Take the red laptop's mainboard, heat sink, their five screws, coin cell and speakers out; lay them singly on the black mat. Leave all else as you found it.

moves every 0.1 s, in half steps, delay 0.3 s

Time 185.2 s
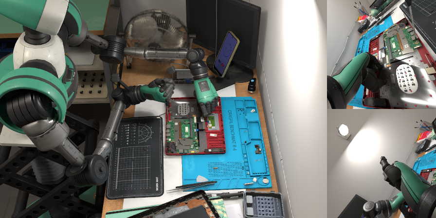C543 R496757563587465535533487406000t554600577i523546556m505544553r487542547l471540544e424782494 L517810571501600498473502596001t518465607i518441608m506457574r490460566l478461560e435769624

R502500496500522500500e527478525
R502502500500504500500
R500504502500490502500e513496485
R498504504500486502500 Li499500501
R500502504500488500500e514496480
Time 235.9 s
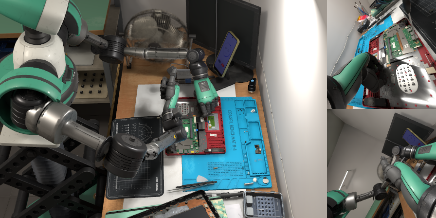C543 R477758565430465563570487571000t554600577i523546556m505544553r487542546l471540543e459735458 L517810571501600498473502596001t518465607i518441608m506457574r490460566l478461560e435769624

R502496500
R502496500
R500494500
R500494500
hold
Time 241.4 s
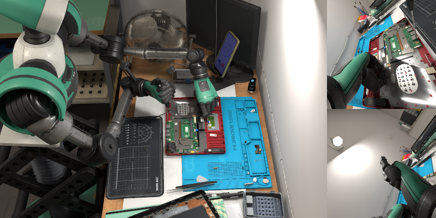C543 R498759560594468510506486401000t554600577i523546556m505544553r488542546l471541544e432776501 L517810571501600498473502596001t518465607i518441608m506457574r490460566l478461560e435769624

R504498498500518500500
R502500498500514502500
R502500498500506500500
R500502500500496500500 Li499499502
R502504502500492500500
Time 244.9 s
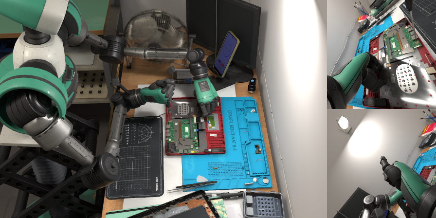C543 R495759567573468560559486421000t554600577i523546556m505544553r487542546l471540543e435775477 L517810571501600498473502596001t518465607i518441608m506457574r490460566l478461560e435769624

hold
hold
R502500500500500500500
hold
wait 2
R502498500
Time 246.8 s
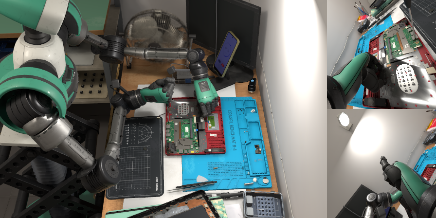C543 R494757567570467563563486423000t554600577i523546556m505544553r487542546l471540543e436775475 L517810571501600498473502596001t518465607i518442608m506457574r490460566l478461560e435769624

hold
hold
R502502500
R502504500
R500506500
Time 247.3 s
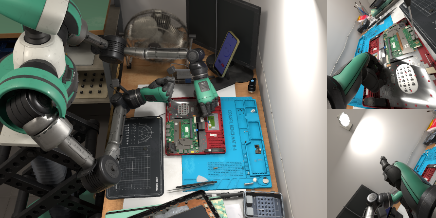C543 R494757567570467563563486423000t554600577i523546556m505544553r487542546l471540543e436775475 L517810571501600498473502596001t518465607i518441608m506457574r490460566l478461560e435769624

hold
hold
R502500500
hold
hold
R498504502500498500500
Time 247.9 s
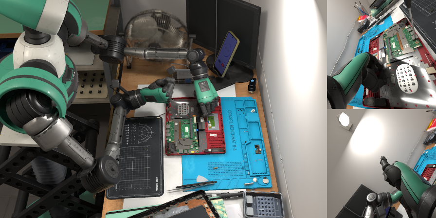C543 R494758567570467563563486423000t554600577i523546556m505544553r487542546l471540543e435775475 L517810571501600498473502596001t518465607i518441608m506457574r490460566l478461560e435769624

R496508502500494500500
R496508502500492500500
R498504502500492500500
R498504502500494500500
R500504502498494500500
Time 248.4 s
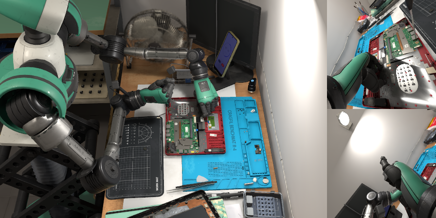C543 R493759567568467566565486425000t554600577i523546556m505544553r487542546l471540543e435775474 L517810571501600498473502596001t518465607i518441608m506457574r490460566l478461560e435769624

R500504502498494500500
R500506500500496500500i500501500m500501500r500501502l500500502
hold
Rr500501501
Rr500501500l500501501
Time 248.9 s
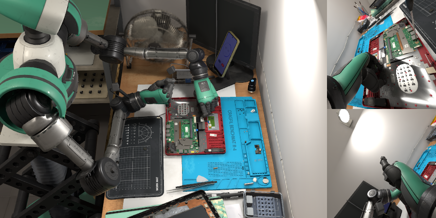C543 R493759568565468569569485429000t554600577i523546556m505544553r487542547l471540544e436774472 L517810571501600498473502596001t518465607i518441608m506457574r490460566l478461560e435769624

Ri501502498m500503499r500502497l500502497
hold
R502502502
R502502502502498500500
R500502502502492500500i500502499
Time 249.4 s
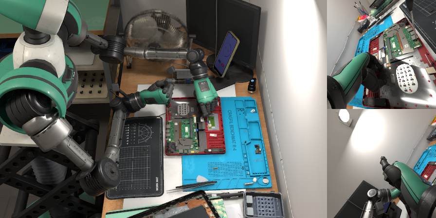C543 R493759568565468569569485429000t554600577i523546556m505545553r487542546l471541544e435774472 L517810571501600498473502596001t518465607i518441608m506457574r490460566l478461560e435769624

R498502502500488500500
R496500502500480500500
R494500503500474500500
R492502503502470500500
R492502501500470500500m500502499
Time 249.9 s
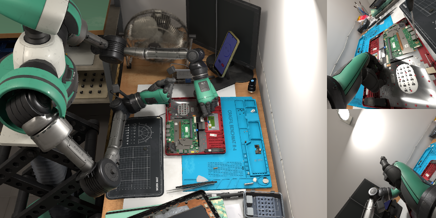C543 R492759569559468574574485435000t554600577i523546556m505545553r487542546l471541543e436773469 L517810571501600498473502596001t518465607i518441608m506457574r490460566l478461560e435769624

R492502501500470500500
R492502501500470500500i500501499m500501500r500501502l500500502
R492502501500470500500
R492502501500470500500r500501501
R492500501500470500500i500502499m500502499r500502498l499501499
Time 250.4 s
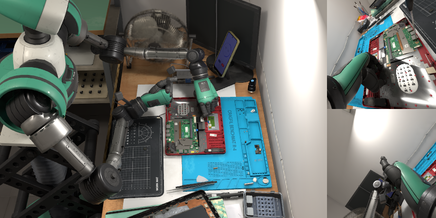C543 R489759570538468587589486456000t554600577i523546556m505544553r487542547l471540544e438768460 L517810571501600498473502596001t518465607i518441608m506457574r490460566l478461560e435769624

R492500501500470500500l499502497
R494502499500474500500
R496502500502482500500
R500502500500490500500i500501499m500501500r500501501l500501502
hold
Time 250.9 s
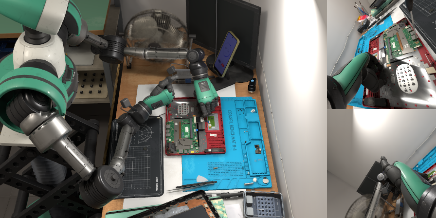C543 R486759570515468594597486479000t554600577i523546556m505544553r488542547l471541544e440761453 L517810571501600498473502596001t518465607i518441608m506457574r490460566l478461560e435769624

Ri500502499m500502499r500502499l500501500
Rl500501498
R502500500500500500500
Li500499502
R502500500502500500500
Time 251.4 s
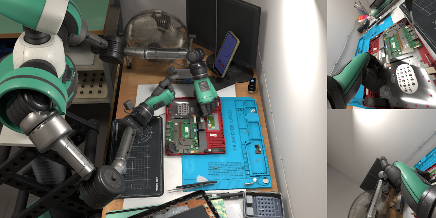C543 R486759570511468594598486484000t554600577i523547556m505544553r488542547l471541545e441760452 L517810571501600498473502596001t518465607i518441608m506457574r490460566l478461560e435769624

hold
hold
R502498500 Li499499501
hold
hold
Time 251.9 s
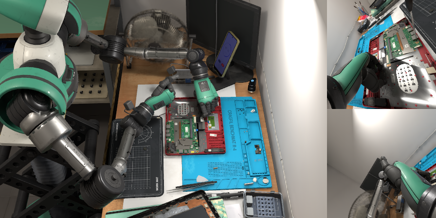C543 R486759570511468594598486484000t554600577i523546556m505544553r488542547l471540544e441760452 L517810571501600498473502596001t518465607i518441608m506457574r490460566l478461560e435769624

R500498500
R500496500
hold
R502496500
R502496500
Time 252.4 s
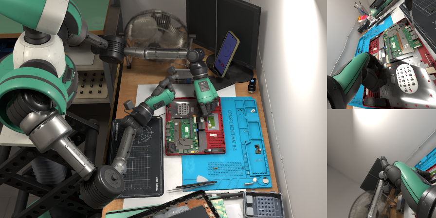C543 R486758570511468594598486484000t554600577i523546556m505544553r488542547l471540544e441760452 L517810571501600498473502596001t518465607i518441608m506457574r490460566l478461560e435769624

R502494500
R500494500
hold
hold
R502500502
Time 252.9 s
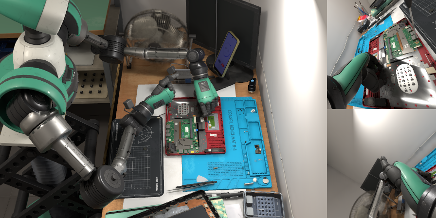C543 R486757570511468594598486484000t554600577i523546556m505544553r488542547l471540544e441760452 L517810571501600498473502596001t518465607i518441608m506457574r490460566l478461560e435769624

Li500499500
hold
R502504500
R502508500
R502510500
R500508500
